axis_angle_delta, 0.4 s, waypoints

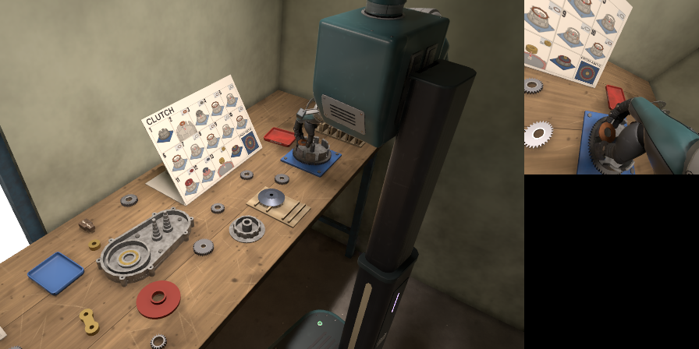R 392 -230 110, -1 0 -100, 97 -25 -1, 32, tips 16 24 125, 24 71 125, 6 69 125, -10 42 58, -22 41 53. Base. Camera -355 701 861, 57 -56 -61, -69 -73 2

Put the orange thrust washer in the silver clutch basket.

position: 0.0 0.1 0.0; rotation: -0.99 0.04 0.10 0.4; gripper: 1.7; thumb: 0.1 0.7 -0.1; index: -0.1 -0.4 -0.1; middle: 0.0 -0.2 -0.1; ring: 0.0 -0.2 0.1; little: 0.1 -0.1 0.1
base: 2.4 -3.9 -3.9
